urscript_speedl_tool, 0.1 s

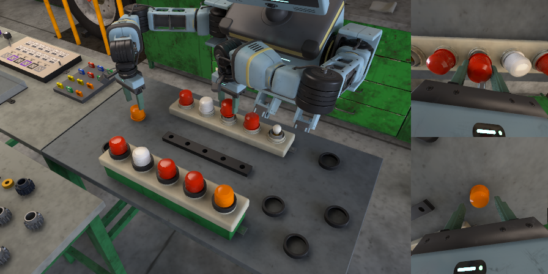R -291 741 960, 0 100 0, -71 0 70, 66. L 48 722 893, 0 100 0, -73 0 68, 48. Base. Camera 816, -3 70 72, 100 4 0

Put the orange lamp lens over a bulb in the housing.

speedl(in_tool([0.000, 0.001, 0.040, 0.00, 0.00, 0.00]), a=5) # right
rq_move(102) # right
speedl(in_tool([0.000, 0.001, 0.011, 0.00, 0.00, 0.00]), a=5) # left
rq_move(153) # left
set_base([0.000, 0.000, 0.00])
